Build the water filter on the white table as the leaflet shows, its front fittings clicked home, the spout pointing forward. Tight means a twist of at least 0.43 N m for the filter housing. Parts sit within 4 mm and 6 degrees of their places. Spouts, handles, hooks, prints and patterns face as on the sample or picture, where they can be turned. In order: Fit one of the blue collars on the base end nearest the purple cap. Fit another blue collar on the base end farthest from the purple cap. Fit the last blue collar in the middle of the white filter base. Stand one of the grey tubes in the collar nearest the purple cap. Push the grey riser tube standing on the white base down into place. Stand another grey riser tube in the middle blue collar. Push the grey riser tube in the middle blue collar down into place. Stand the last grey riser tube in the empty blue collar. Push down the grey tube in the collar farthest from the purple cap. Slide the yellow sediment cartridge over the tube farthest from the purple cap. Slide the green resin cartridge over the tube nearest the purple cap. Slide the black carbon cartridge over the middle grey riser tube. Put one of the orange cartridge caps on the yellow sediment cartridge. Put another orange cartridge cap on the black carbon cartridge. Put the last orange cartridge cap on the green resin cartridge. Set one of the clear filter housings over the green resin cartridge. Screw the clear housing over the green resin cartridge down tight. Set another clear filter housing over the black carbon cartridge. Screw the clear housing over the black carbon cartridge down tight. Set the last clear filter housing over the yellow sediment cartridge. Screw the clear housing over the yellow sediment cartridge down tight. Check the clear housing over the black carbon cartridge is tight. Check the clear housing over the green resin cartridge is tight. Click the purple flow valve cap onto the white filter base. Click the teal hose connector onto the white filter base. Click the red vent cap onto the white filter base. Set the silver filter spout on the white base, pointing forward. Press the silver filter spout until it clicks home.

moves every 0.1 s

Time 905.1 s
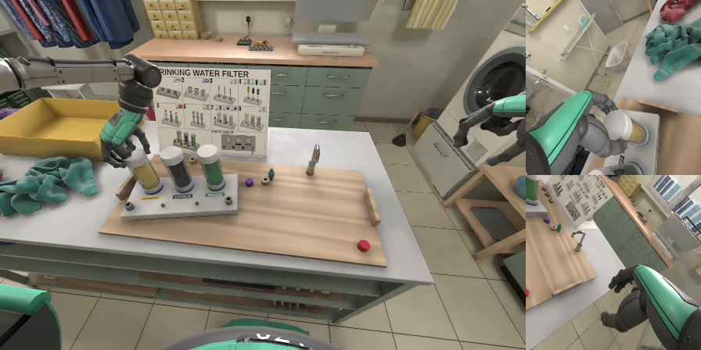C547 R607568326500600500461500592044t515517624i524576625m507576626r490540566l479539560e628533223 L410591352500600501571500570054t515489625i524420626m506420626r490459560l479460554e400522294 E507545

Lt500501500i500498500m500498500l500500501
Lt500502500i500498500m500498500
Lt500505500i500494500m500494500r500500501l500500501
Lr500500502l500500502
Lt500502500r500501503l500500503
Lr500501503
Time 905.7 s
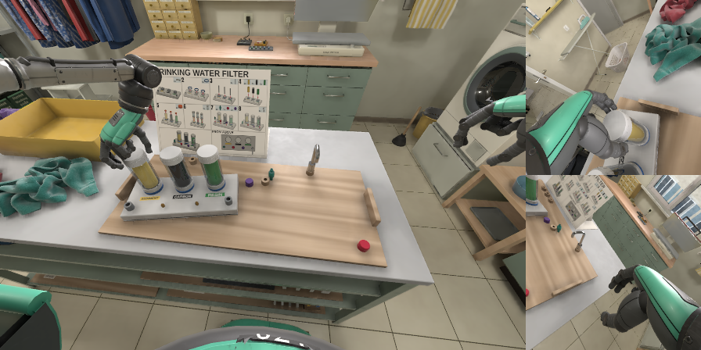C547 R607568326500600500461500592044t515517624i524576625m507576626r490540566l479539560e628533223 L410591352500600501571500570064t515493625i524414626m506414626r490460562l478460556e400522294 E507545

Lr500500502
Lr500500502l500500502
Lt500498500i500502500m500503500r500499502
Lt500496500i500504500m500505500r500500502
Lm500505500
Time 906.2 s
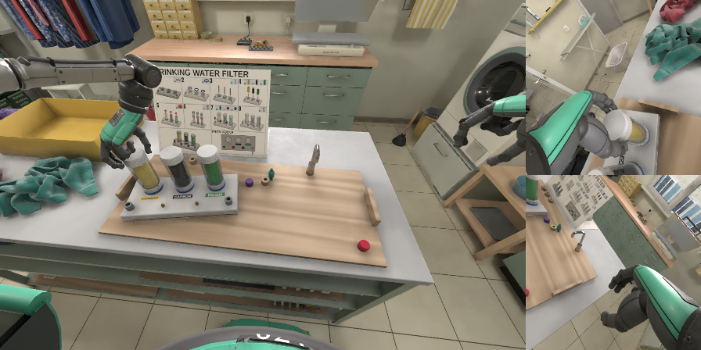C547 R607568326500600500461500592044t515517624i524576625m507576626r490540566l479539560e628533223 L410591352500600501571500570059t515491625i524416626m506417626r490460566l478460559e400522294 E507545

Lt500497500i500504500m500506500
Lt500497500i500505500m500506500
Lt500497500m500506500
Lt500501500i500505500m500501499
Lt500496500i499502500m500503499
Lt501487499i499505499m500507498r500500498l501500498
Lt501479497i499509498m500511497r500500497
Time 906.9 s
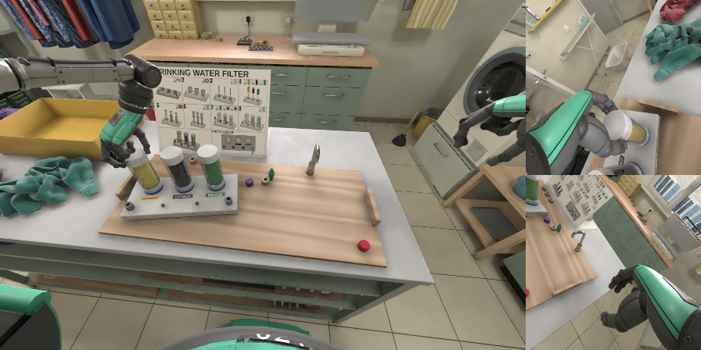C547 R607568326500600500461500592044t515517624i524576625m507576626r490540566l479539560e628533223 L410591352500600501571500570052t515488625i524421626m506421626r490460565l479460558e400522294 E507545

Lt501478496i499510498m500512497l501500497
Lt501477496i499512498m500513497r500500497
Lr500500497l500500498
Lr500500497l500500498
Lm500513497r500500497l500499498
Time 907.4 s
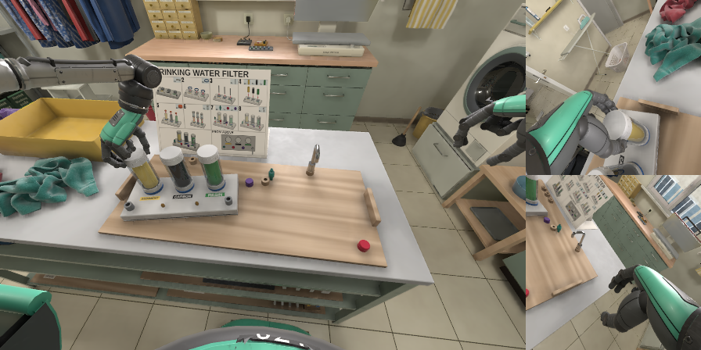C547 R607568326500600500461500592044t515517624i524576625m507576626r490540566l479539560e628533223 L410591352500600501571500570050t515487624i524422625m506422625r490460561l479460555e400522294 E507545

Lt501483498i499509499m500510498
Lt500494500i500503500m500503500r500500501l500500501
Lt500501500i500499500m500499500
Lt500501500i500499500m500499500
Lt500502500i500498500m500498500
Lt500502500i500498500m500498500
Lt500505500i500494500m500494500r500500501l500500501
Lt500504500r500500502l500500502
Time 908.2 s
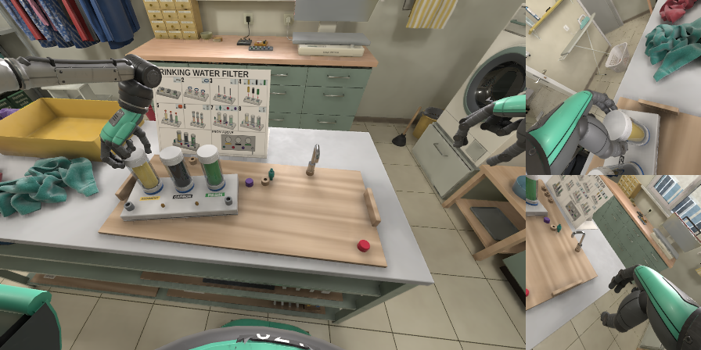C547 R607568326500600500461500592044t515517624i524576625m507576626r490540566l479539560e628533223 L410591352500600501571500570061t515492625i524416625m506416626r490460562l478460556e400522294 E507545

Lt500502500r500499503l501501503
Li499499500r500499503
Lr500500502l500500502
Lr500500502l500500501
Lt500498500i500503500m500503500l500500501
Lt500496500i500505500m500505500
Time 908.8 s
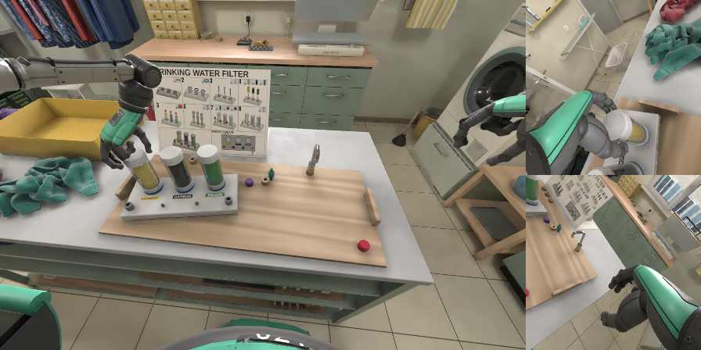C547 R607568326500600500461500592044t515517624i524576625m507576626r490540566l479539560e628533223 L410591352500600501571500570064t515493625i523414625m506414626r491460566l479461559e400522294 E507545

Lt500496500i500505500m500505500
Lt500496500i500505500m500506500
Lt500496500i500505500m500506500
Lt500496500i500505500m500506500
Li500502500m500502499
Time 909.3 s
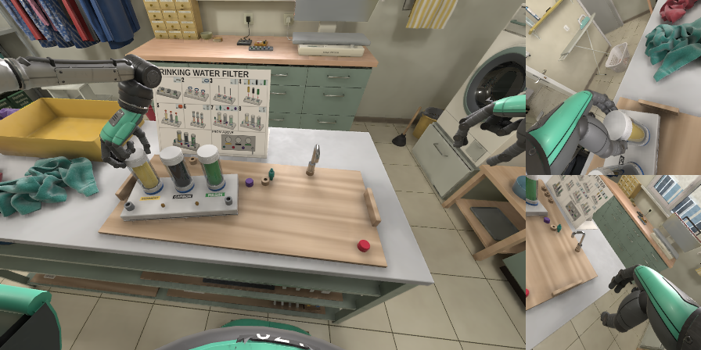C547 R607568326500600500461500592044t515517624i524576625m507576626r490540566l479539560e628533223 L410591352500600501571500570053t515489625i524421626m506421626r491460566l479461560e400522294 E507545

Lt501487499i500505500m500506498r499500497l500500498
L501500500t501479497i499508499m500509497
Lt501478496i499510498m500510497r500500497l501500497
Lt501477496i499512498m500513497r500500497
Ll501499497
Lr500500497
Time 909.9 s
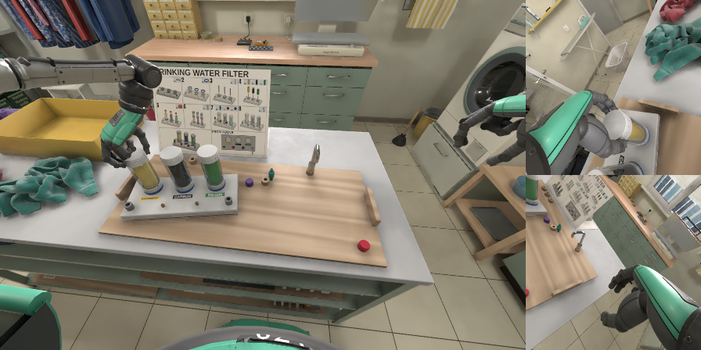C547 R607568326500600500461500592044t515517624i524576625m507576626r490540566l479539560e628533223 L410591351500600501571500570050t515487624i524421625m506421625r490460562l479461556e400522294 E507545

Lr500500497l500500498
Ll500500498
Lt501483498i499509499m500509498
Lt500494500i500503500m500503500r500500501l500499500
Lt500501500i500499500m500499500l500500501
Lt500501500i500499500m500499500
Lt500501500i500498500m500498500
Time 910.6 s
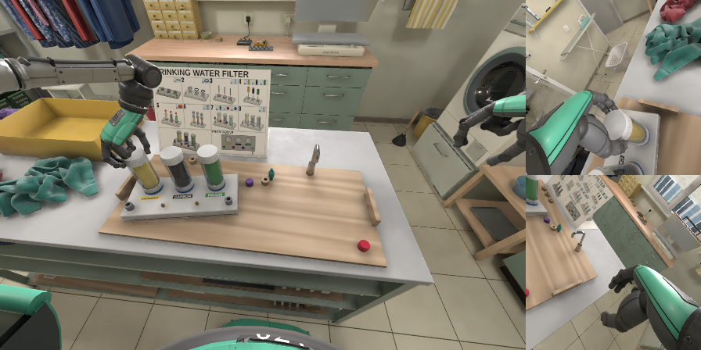C547 R607568326500600500461500592044t515517624i524576625m507576626r490540566l479539560e628533223 L410591351500600501571500570055t516489625i525419625m506419626r490460560l478460554e400522294 E507545

Lt500502500i500498500m500498500
Lt500505500i500494500m500494500r500500501l501500501
Li499495500r500500502l500500502
Lt500502500
Lr500500502l500500502
Lr500500502
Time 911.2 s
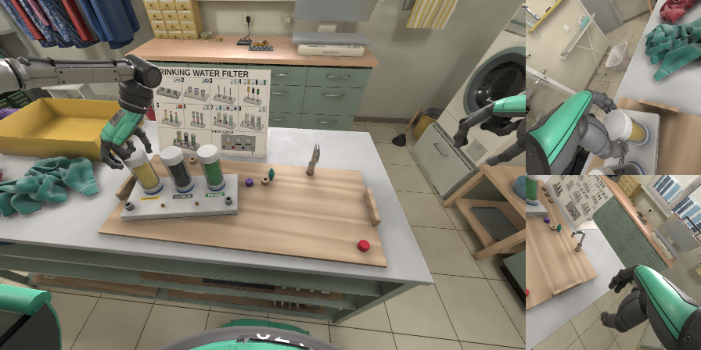C547 R607568326500600500461500592044t515517624i524576625m507576626r490540566l479539560e628533223 L410591351500600501571500570064t516493625i524414625m506414626r490460563l478460557e400522294 E507545

Lt499500500r500500502l500500502
Lt499498500i500503500m500503500r500500503l501501503
Lt500496500i500505500m500505500
Lt500496500m500505500
Lt500496500i500505500m500505500
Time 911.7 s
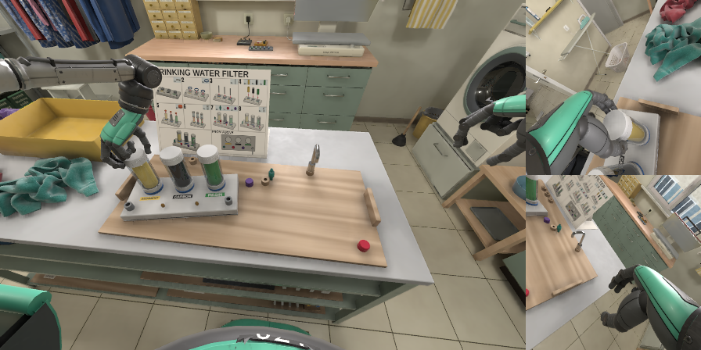C547 R607568326500600500461500592044t515517624i524576625m507576626r490540566l479539560e628533223 L410591351500600501571500570055t515489625i524419625m506419626r490460566l479461560e400522294 E507545

Lt500496500i500505500m500506500
Lt500496500i500505500
Lt500497500i500501500m500502499
Lt501488499i499505499m500505498r500499498l500500498
Lt501480497i499509499m500509497r500500497l500500497
Lt501478497i499510499m500510498
L500499500t501477496i499512498m500512497r500500497l501500497
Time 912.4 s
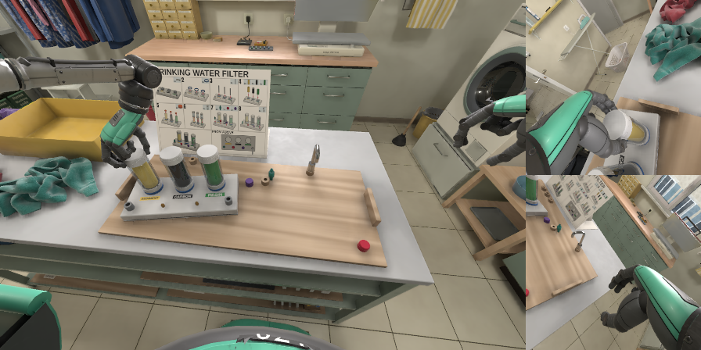C547 R607568326500600500461500592044t515517624i524576625m507576626r490540566l479539560e628533223 L410591351500600501571500570051t515487624i524421625m506421625r491460563l479461557e400522294 E507545

Lr500500497
Ll501499498
Lr500500497l500500498
hold
Lt501483498i499509499m500509498l500500498
Lt500494500i500503500m500503500r500500501l500499500
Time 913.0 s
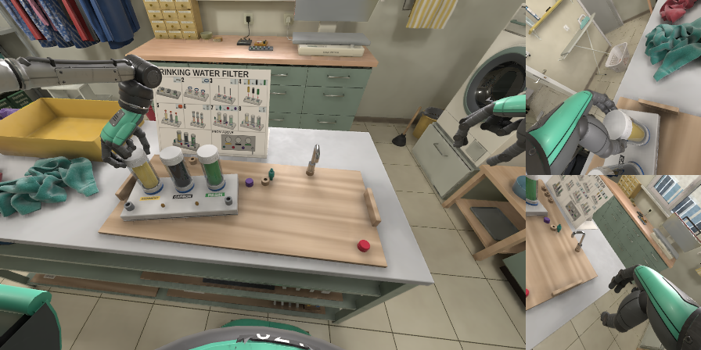C547 R607568326500600500461500592044t515517624i524576625m507576626r490540566l479539560e628533223 L410591351500600501571500570051t515487625i524421625m506421625r491460559l479461553e400522294 E507545

Lt500501500i500499500m500499500l500500501
L500500500t500501500i500499500m500499500
L500500500t500502500i500498500m500498500
Lt500502500i500498500m500498500
Lt500505500i500494500m500494500r500500501l501500501
Lt500504500i500495500r500500503l500500502
Lt500502500r499499504
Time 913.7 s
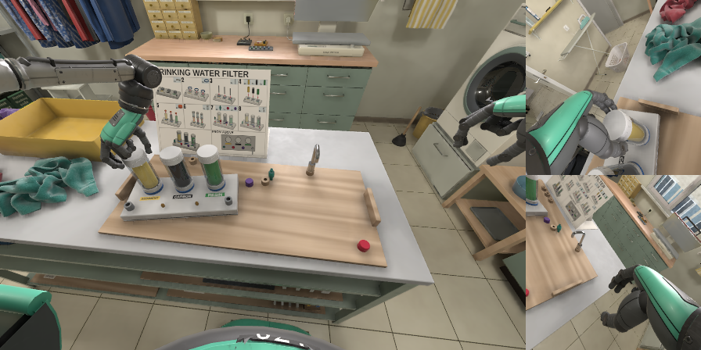C547 R607568326500600500461500592044t515517624i524576625m507576626r490540566l479539560e628533223 L410591352500600501571500570063t515493625i524415625m506415625r491460562l479461555e400522294 E507545

Ll500500502
Lr500500502l500500502
Lr500500502
Lt500498500i500503500m500503500l500500502
L500499500t500496500i500505500m500505500
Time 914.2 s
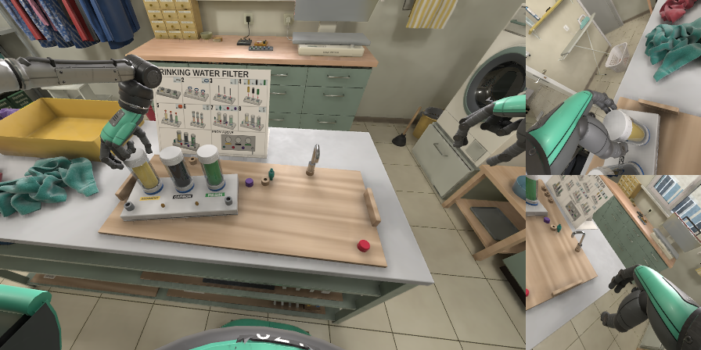C547 R607568326500600500461500592044t515517624i524576625m507576626r490540566l479539560e628533223 L410591352500600501571500570062t515492625i524415625m506415625r490460566l478461559e400522294 E507545

Li500505500m500505500
Lt500496500i500505500m500505500
Lt500496500i500505500m500505500
Lt500496500i500505500m500505500
Li499502500m500502500
Lt501488499i499505500m500505499r500500498l501500498
Lt501480497i499509499m500509497r500500497
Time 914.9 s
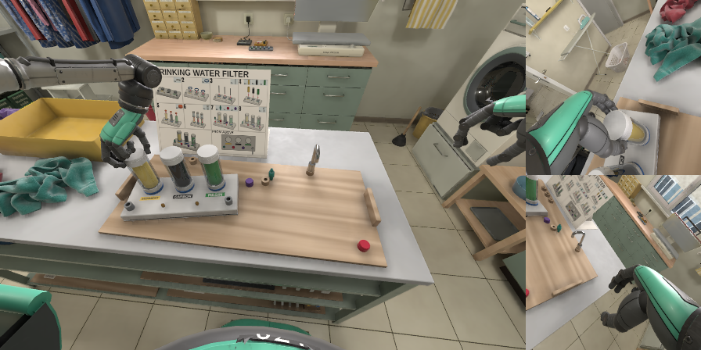C547 R607568326500600500461500592044t515517624i524576625m507576626r490540566l479539560e628533223 L410591352500600501571500570053t515488625i524421626m506421626r490460566l479461559e400522294 E507545

Lt501478496i499510498m500510497l501499497
Lt501477496i499513498m500512497r500500497
Lr500500497l501500498
Ll500500498
Lm500512497r500500497l500500498
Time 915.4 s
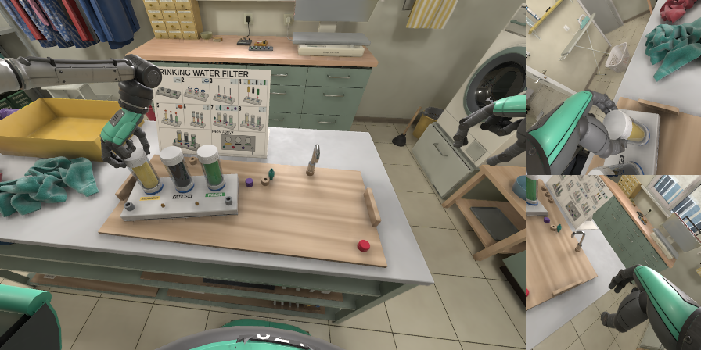C547 R607568326500600500461500592044t515517624i524576625m507576626r490540566l479539560e628533223 L410591352500600501571500570050t515486624i524421625m506421625r490460561l479460555e400522294 E507545

hold
Lt501483498i499509499m500509498l500500499
Lt500494500i500503500m500503500r500500501
L500500500t500501500i500499500m500499500l500500501
Lt500501500i500499500m500499500
Lt500501500i500498500m500498500
Lt500502500i500498500m500498500
Lt500505500i500494500m500494500r500500501l501500501
Li499495500r500500502l500500502
